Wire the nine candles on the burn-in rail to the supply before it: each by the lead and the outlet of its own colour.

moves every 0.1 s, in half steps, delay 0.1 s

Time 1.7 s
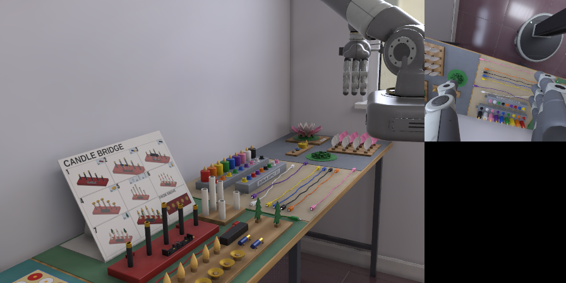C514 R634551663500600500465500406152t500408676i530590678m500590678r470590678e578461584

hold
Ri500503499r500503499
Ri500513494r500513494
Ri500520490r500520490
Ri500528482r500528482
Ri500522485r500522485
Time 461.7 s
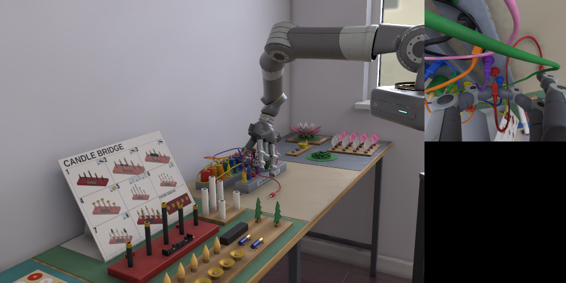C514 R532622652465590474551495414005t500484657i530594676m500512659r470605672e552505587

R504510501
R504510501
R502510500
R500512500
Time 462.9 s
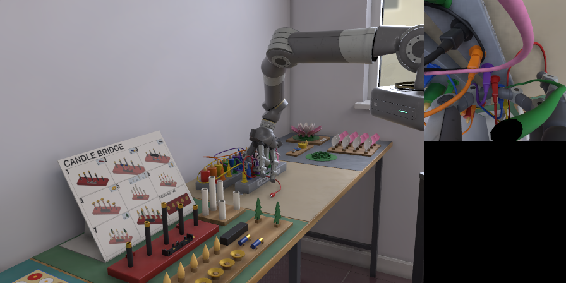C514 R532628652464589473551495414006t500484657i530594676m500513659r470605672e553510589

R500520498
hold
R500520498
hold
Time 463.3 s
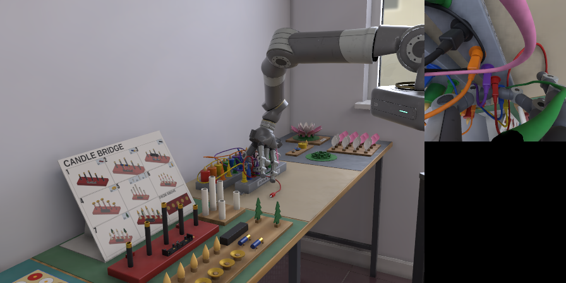C514 R532628652464589473551495414006t500484657i530594676m500513659r470605672e553510589

hold
R500510498t500518489i500502499m500471481r500504497
R500502498t500511494i500512494m500481490r500505496
R500500500t500499499i500520488m500498498r500512491
Rt500494501i500525484m500507501r500521484
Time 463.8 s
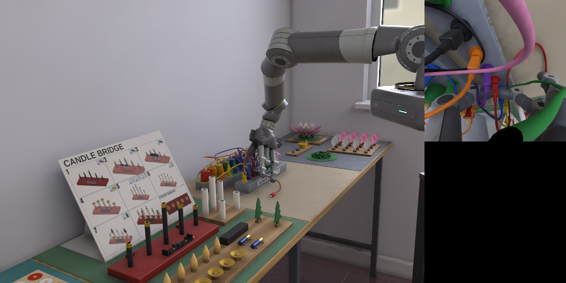C514 R532628652464589473551495414006t500484657i530597675m500513659r470605672e553510589

Rt500493501i500516489m500508501
Rt500494501i500511492m500508502r500514488
Rt500495501i500507495m500504501r500505496
Rt500496501m500501501r500504497
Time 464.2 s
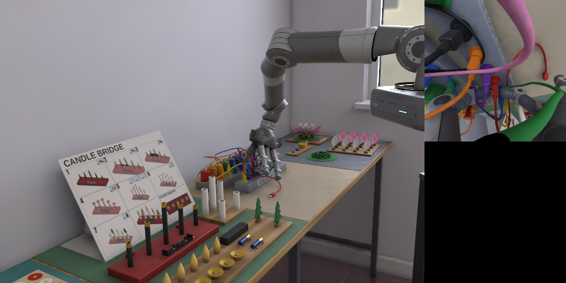C514 R532628652464589473551495414018t500479658i530620661m500520660r470622660e553510589

Rm500499500
R502490500r500502498
R504472503
R507450505504500501500t500501500
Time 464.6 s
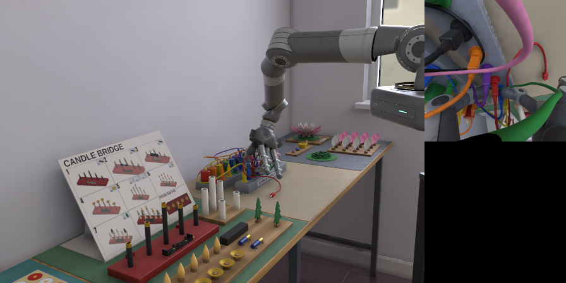C514 R532627652464589473551495414022t500475658i530625657m500521660r470624658e553509589

R513430508510500502500r500502498
R511424506523500506500t500502500e475444447
R506432503543500509500
R500442500557502512500
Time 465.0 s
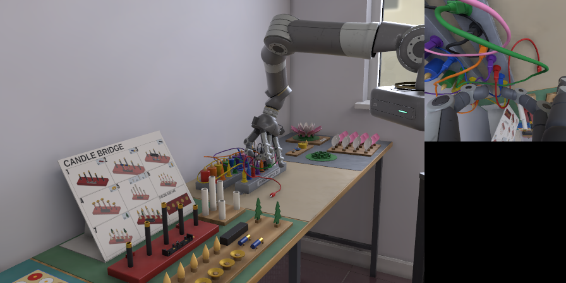C514 R535613654462591482551504414021t500476658i530625657m500520660r470623659e550498583

R502440500563506513500t500501500
R506432501561508512500e465476374
R507416497547508510500e479474395
R506402491529506507500e496456418
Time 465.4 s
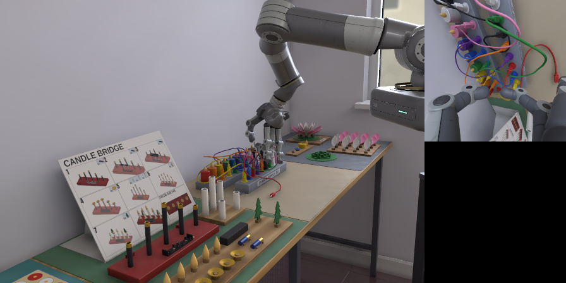C514 R535599655453585523546546424020t500477658i530625657m500520660r470623659e541490557

R507392481513504504500e509436435
R509402473502510498500e515434436
R507442469491532492500e511458423
R506480466486550487500e506484416
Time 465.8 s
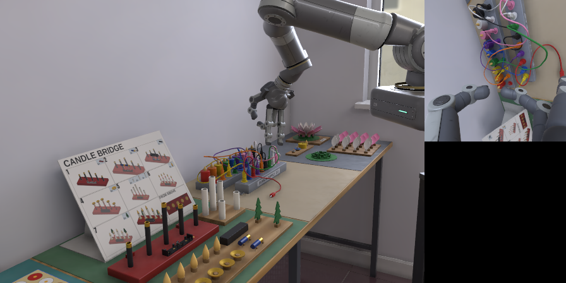C514 R537576651453580537540557429020t500477658i530625657m500520660r470623659e542477541

R506498466484556485500e505494426
R508506467484554487500e507488446
R509510469484552489500e508488465
R507516471483550491500
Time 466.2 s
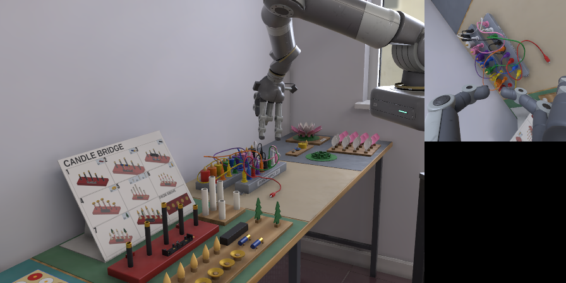C514 R539574644476588541513545412020t500477658i530625657m500520660r470623659e544474526

R505518470483550493500
R505522470481550493500
R507526473479552494500
R506530475478556496500
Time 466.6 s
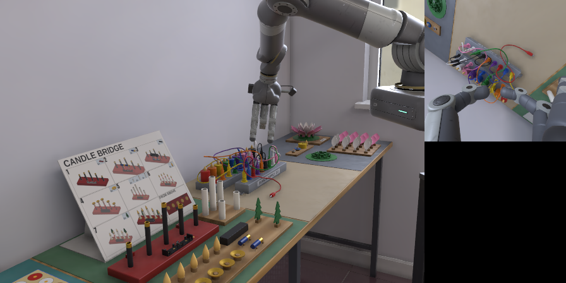C514 R541578637495594535480533408020t500477658i530625657m500520660r470623659e544474522

R504536474478560500500
R505542472475564504500
R506548475474566508500
R506554475478568508500
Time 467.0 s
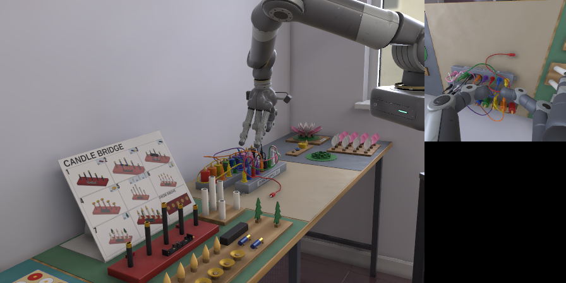C514 R543586630507598517440518422020t500477658i530625657m500520660r470623659e543477529

R509566473486568510500
R509578471492566511500
R511578473494562509500
R510570477496558510500
